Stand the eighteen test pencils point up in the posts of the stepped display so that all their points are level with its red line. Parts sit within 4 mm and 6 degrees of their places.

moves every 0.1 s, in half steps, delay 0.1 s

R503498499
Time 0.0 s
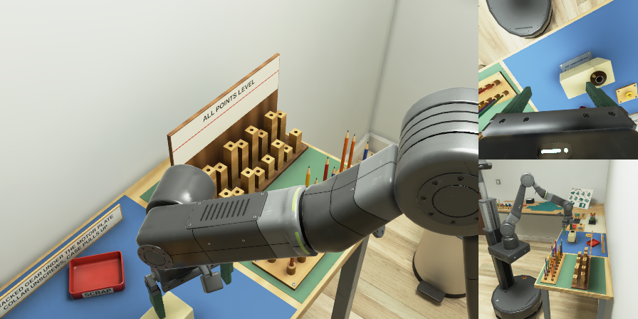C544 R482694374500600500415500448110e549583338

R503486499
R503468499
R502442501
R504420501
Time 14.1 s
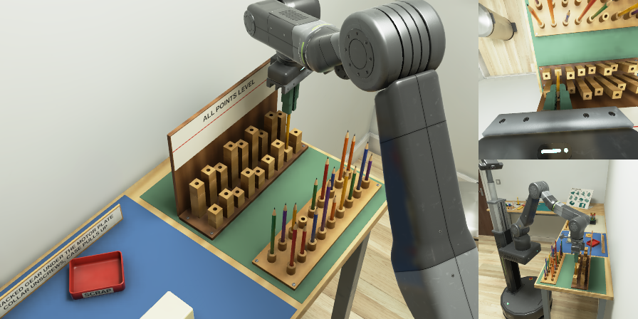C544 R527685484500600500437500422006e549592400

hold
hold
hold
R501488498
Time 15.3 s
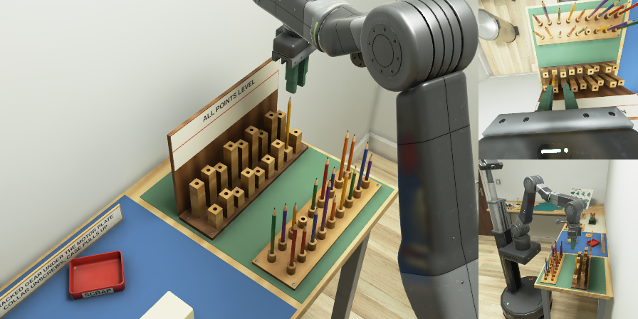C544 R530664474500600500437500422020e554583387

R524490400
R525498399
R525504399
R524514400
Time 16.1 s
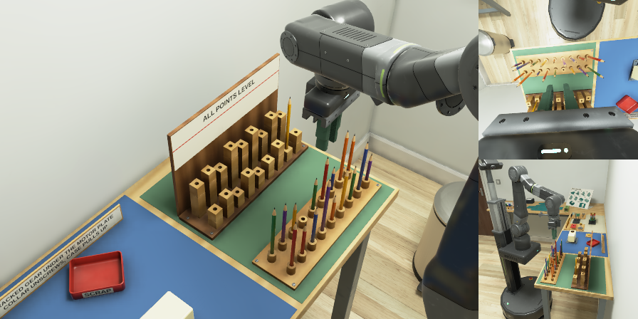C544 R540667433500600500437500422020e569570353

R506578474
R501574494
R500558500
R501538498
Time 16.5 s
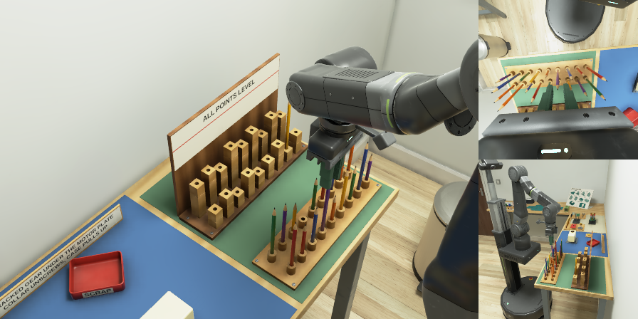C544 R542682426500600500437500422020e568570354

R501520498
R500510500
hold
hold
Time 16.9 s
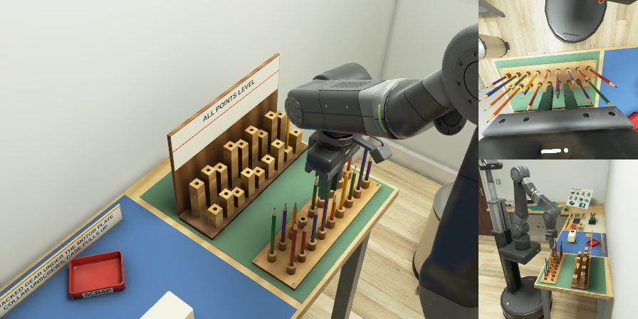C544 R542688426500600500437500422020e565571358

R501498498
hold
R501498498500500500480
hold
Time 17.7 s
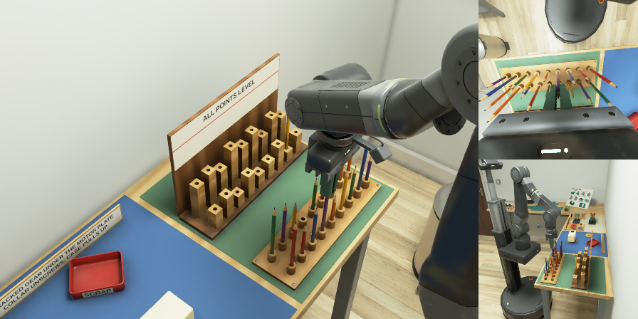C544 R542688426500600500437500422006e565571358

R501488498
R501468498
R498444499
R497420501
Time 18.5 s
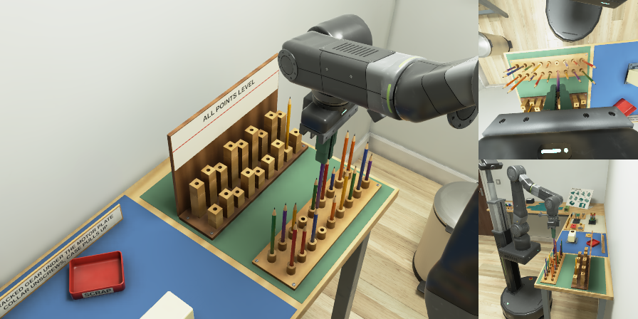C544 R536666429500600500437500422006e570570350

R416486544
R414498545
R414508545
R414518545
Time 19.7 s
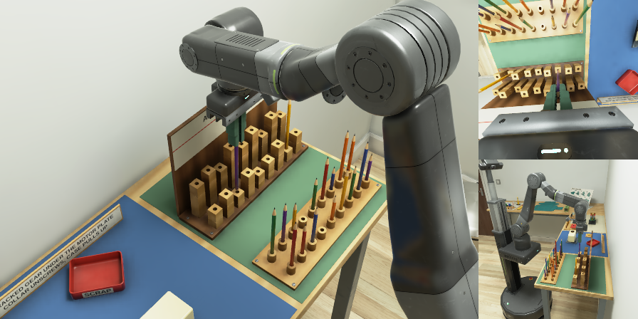C544 R499677449500600500437500422006e544581376

hold
hold
hold
hold
R503498499
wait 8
R503504499
R503508499
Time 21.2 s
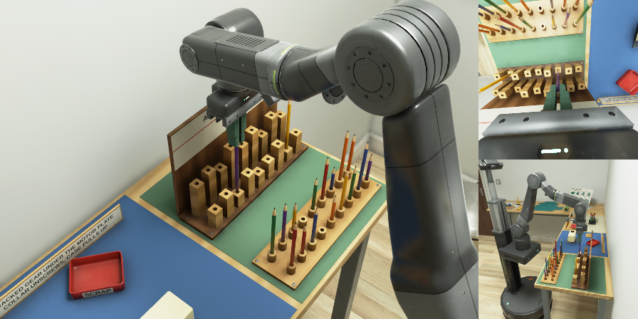C544 R499677449500600500437500422006e543581376

R503512499
R502514496
R502522496
R501528498
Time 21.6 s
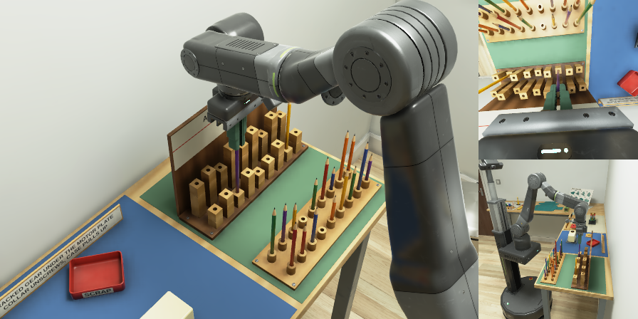C544 R499679449500600500437500422006e543582377

R501526498
R501518498
R503508499
hold
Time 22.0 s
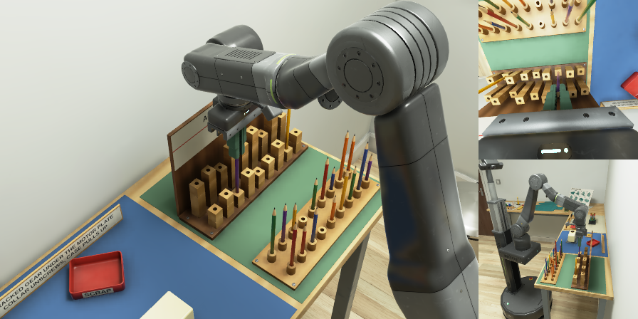C544 R499685449500600500437500422006e541583378

hold
hold
R501500498500500500514
hold
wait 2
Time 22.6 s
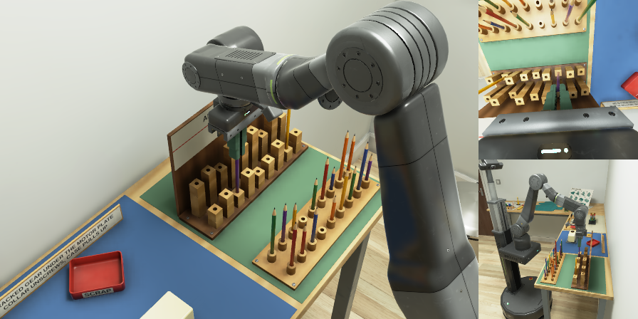C544 R499685449500600499437499422006e541583379

hold
hold
R501486498
R501464498
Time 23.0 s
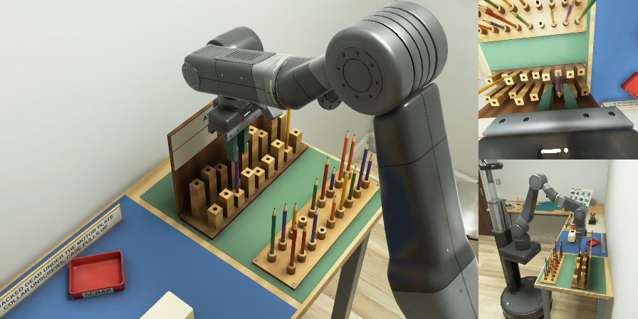C544 R499685449500600499437499422020e541583379

R503440499
R506422501
R524420505
R551428509
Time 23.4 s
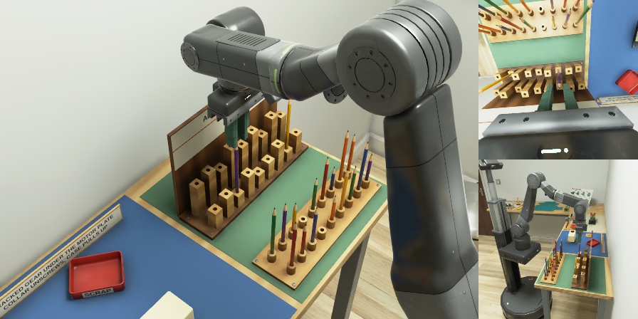C544 R500674449500600499437499422020e545580375

R575444514
R591462518
R599476521
R600486522
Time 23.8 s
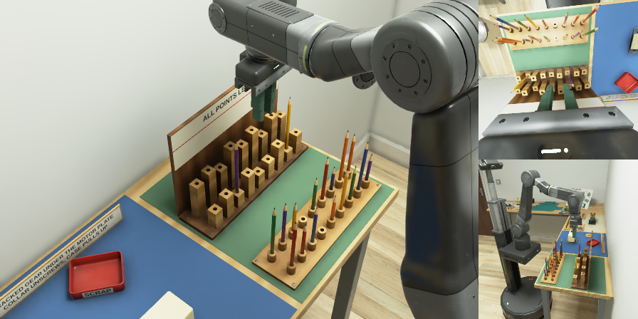C544 R514662452499600499437499422020e553577372

R599496519
R599506519
R599514519
R598526519
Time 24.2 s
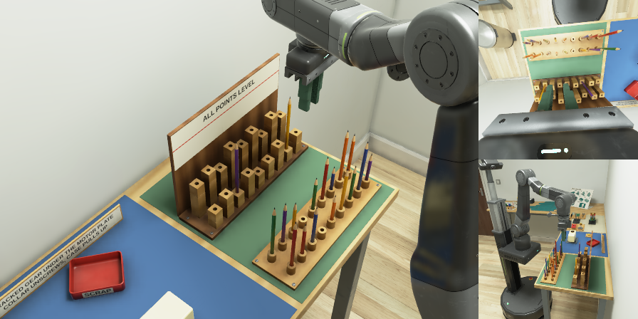C544 R536660457499600499437499422020e561575372

R582542515
R559560511
R535574506
R514586503
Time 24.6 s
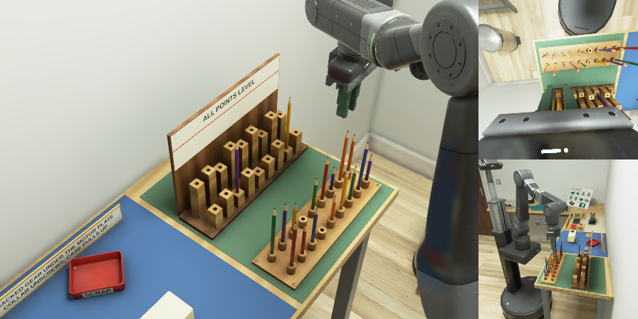C544 R554670461499600499437499422020e565576376

R503580499
R499560497
R499536497
R499520497
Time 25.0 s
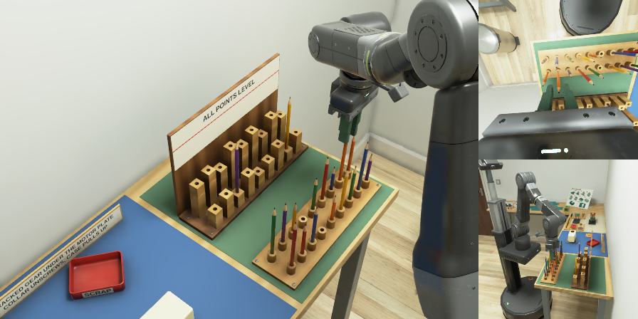C544 R556686461500600499437499422020e563579383

R499510497
hold
hold
hold
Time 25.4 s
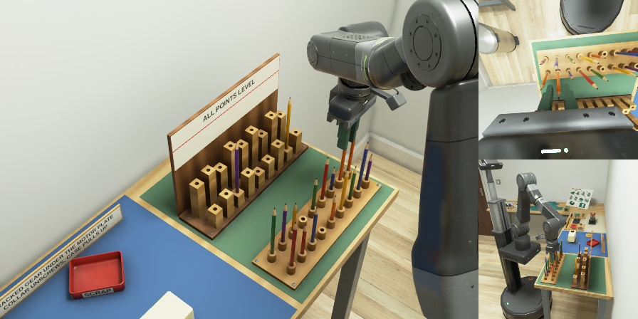C544 R555689461500600499437499422020e563580384

hold
hold
hold
hold
R500498496500500500480
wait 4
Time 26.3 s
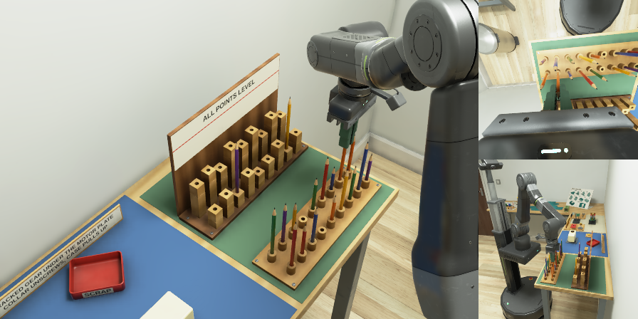C544 R555689461500600499437499422006e563580384

hold
R499486497
R499462497
R499444497
R499438497
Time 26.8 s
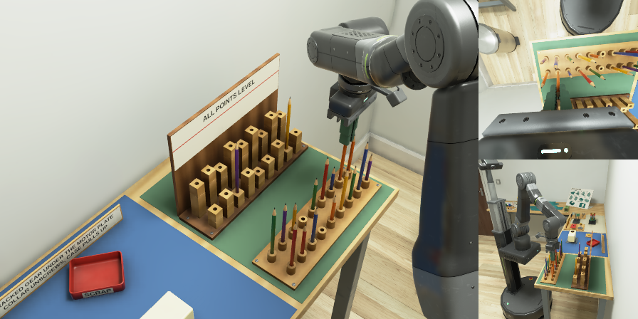C544 R555686461500600499437499422006e563579382

R480442499
R449456500
R420470501
R402478501
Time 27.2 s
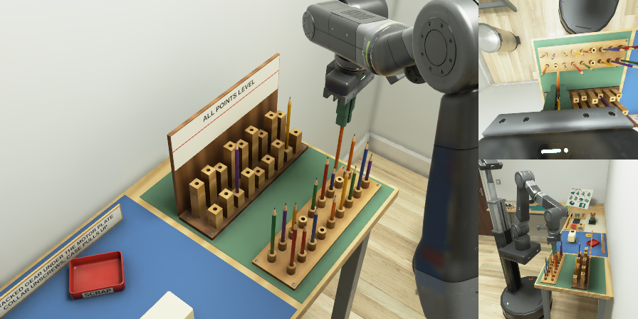C544 R550674461500600499437499422006e563577378

R394484502
R393490501
R394496502
R399506502
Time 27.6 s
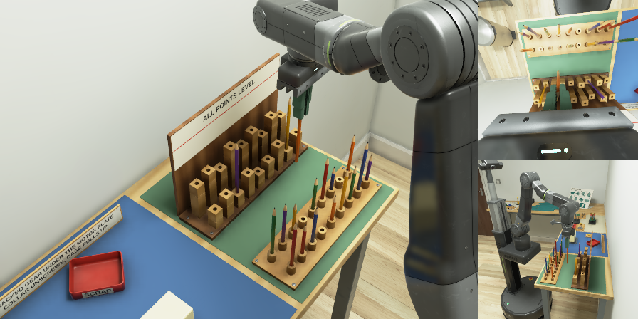C544 R528671462500600499437500422006e555579380

R421514502
R456522499
R483524498
R498518499
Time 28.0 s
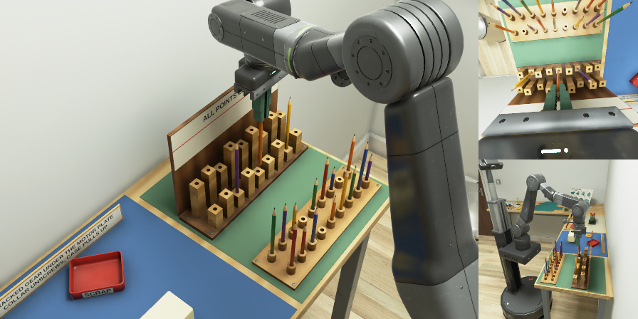C544 R511674462500600499437499422006e547583383

R501510498
hold
R501500498
hold
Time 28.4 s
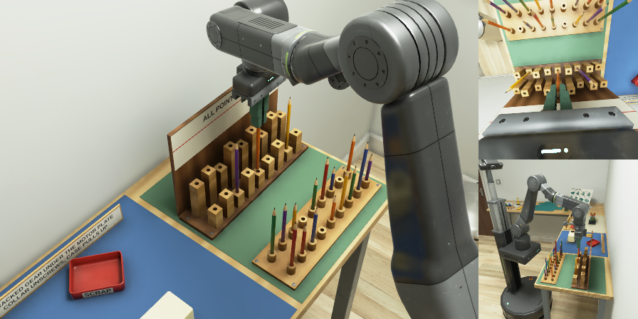C544 R510677463500600499437499422006e546584384

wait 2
R503504499
R503508499
R503512499
R502516496
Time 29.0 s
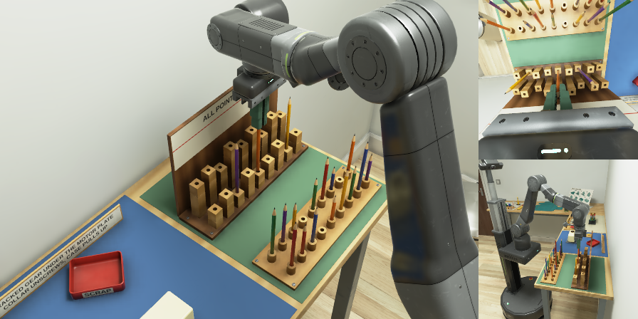C544 R510678463500600499437499422006e546584385

R502522496
R501526498
R501524498
R501518498
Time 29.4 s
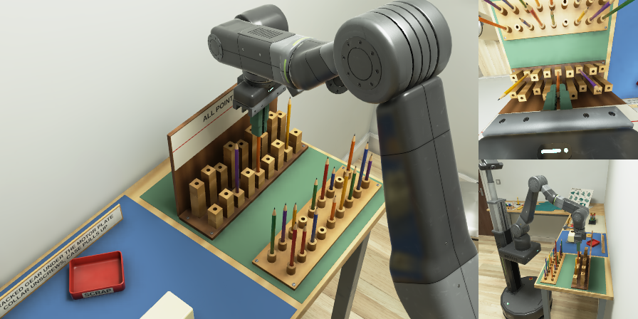C544 R511683463500600499437499422006e545585386

R501508498
hold
hold
R501498498502500501514
hold
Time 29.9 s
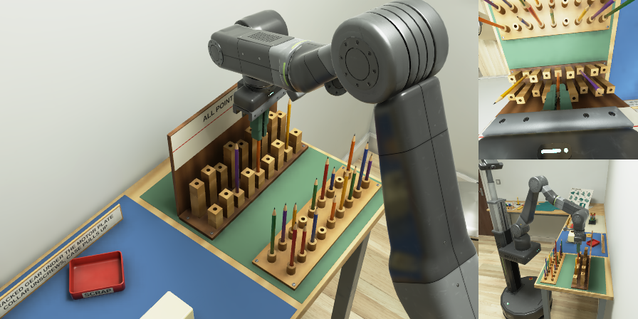C544 R511685463500600499437499422006e544586387

R501498498500500500500
hold
hold
hold
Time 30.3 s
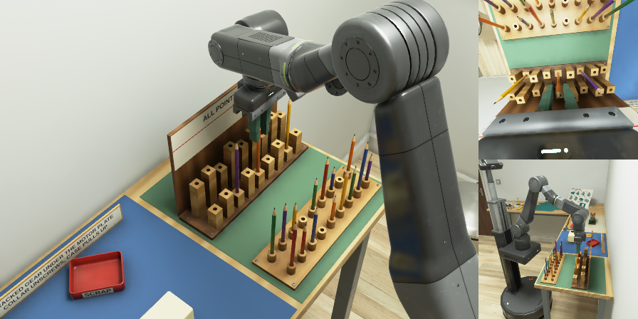C544 R511685463500600500437499422020e544586386

R501486498
R501466498
R505438498
R515416496
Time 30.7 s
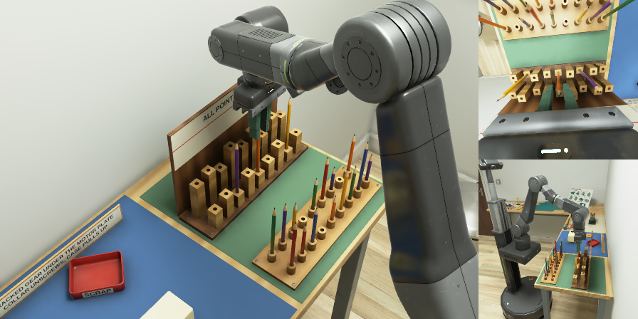C544 R511682463500600500437499422020e545585385

R535412492
R562424488
R583444485
R597466483
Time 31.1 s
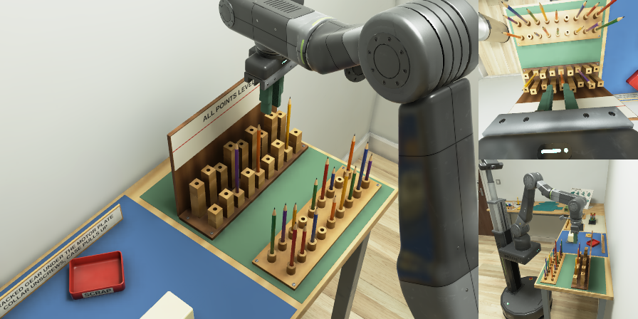C544 R518665461499600500437499422020e552580379

R603486481
R603500481
R602514483
R600528482
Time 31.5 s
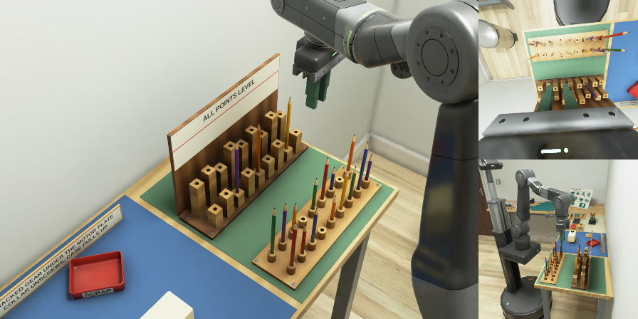C544 R540661458499600500437499422020e562575372

R591544482
R579562485
R559576489
R535588492
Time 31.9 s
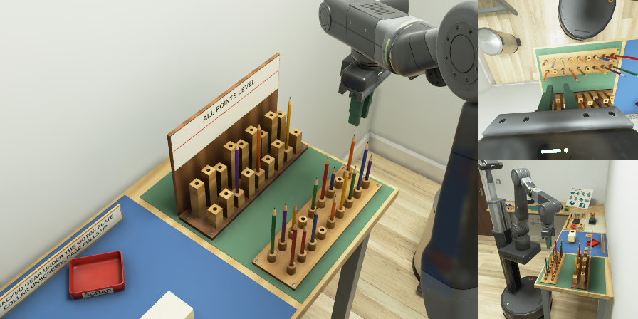C544 R559670455499600500437499422020e568574371

R515582496
R505562498
R501540498
R499524497
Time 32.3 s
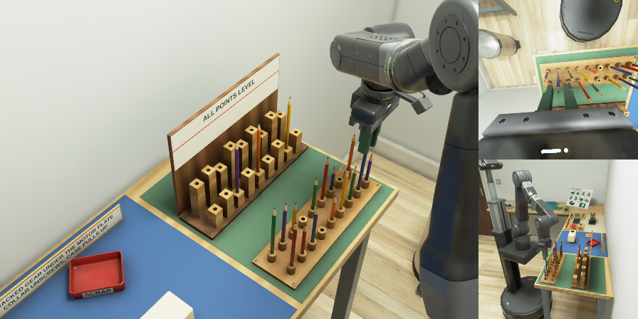C544 R564687454499600499437499422020e567576378

R499510497
hold
hold
R499498497500500500480
hold
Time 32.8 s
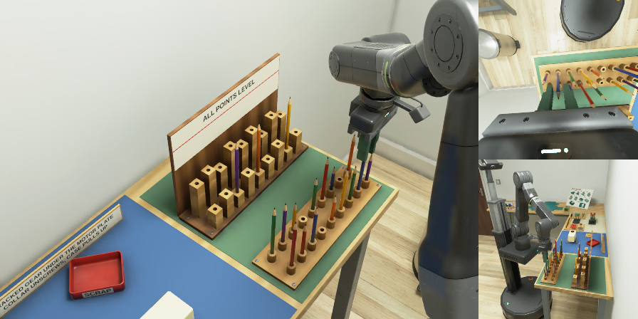C544 R564691454499600500437499422020e567577379

hold
hold
R501496498
R499476497
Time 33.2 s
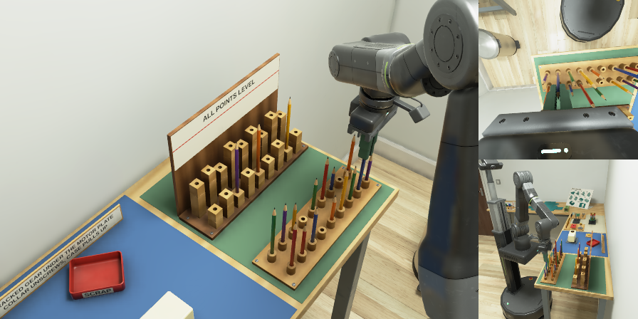C544 R564691454500600499437499422006e567577379

R499452497
R499424497
R501406498
R501396498
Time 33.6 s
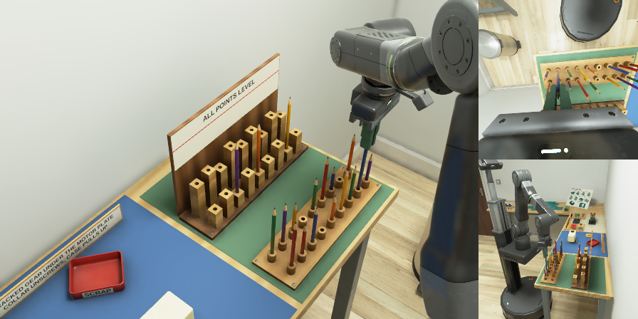C544 R564681454499600500437499422006e568575374

R495398497
R479402492
R460412487
R434434481
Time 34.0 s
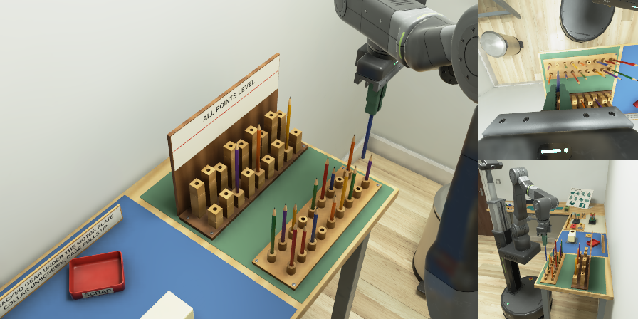C544 R563659453499600500437499422006e570572365

R413458478
R403480475
R401496474
R402508472
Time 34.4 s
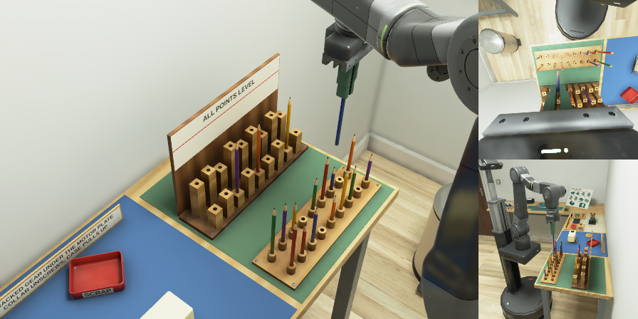C544 R545649449500600500437500422006e567572361

R402516472
R402524472
R404528473
R406532474
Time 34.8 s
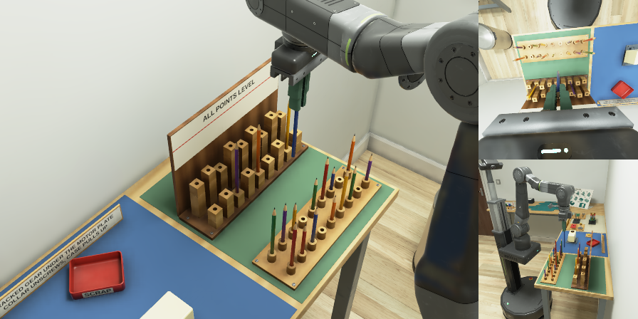C544 R524652443500600500437500422006e561572362

R408536475
R409542476
R413548478
R421554479
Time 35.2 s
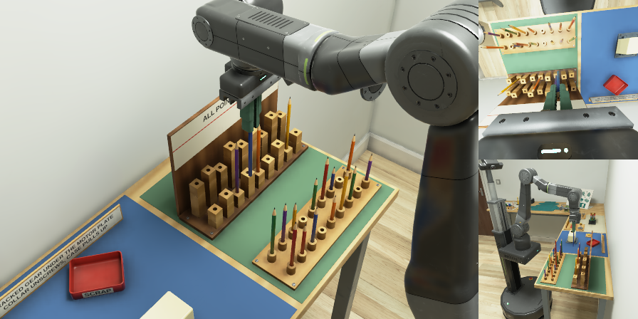C544 R503660438500600499437500422006e552575365

R432558480
R458552486
R481542493
R496526498
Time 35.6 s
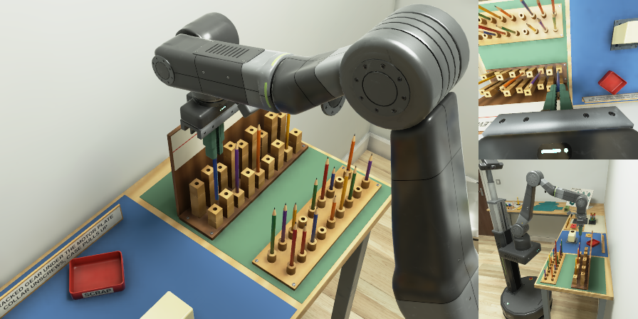C544 R488673435500600499437500422006e543579368

R501514498
hold
R503500499
hold
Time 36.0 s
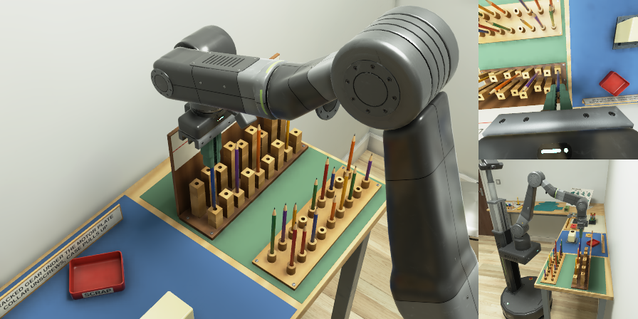C544 R488677434500600499437499422006e541580369

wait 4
R504498500
hold
hold
hold
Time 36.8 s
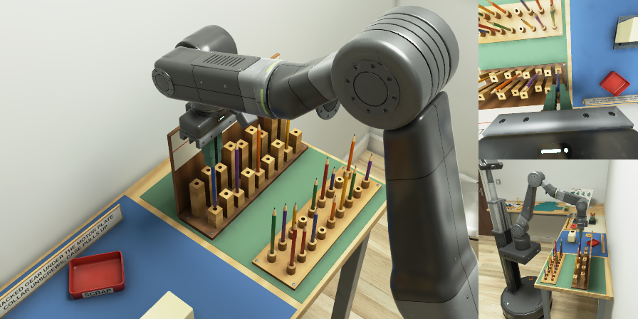C544 R488677435500600499437499422006e541580369

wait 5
R501504498
R501508498
R501512498
R503514499
R504522497
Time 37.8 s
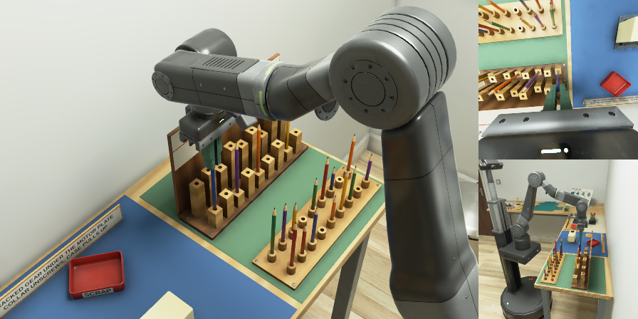C544 R488679435500600499437499422006e541580370

R504528497
R501526498
R501518498
hold
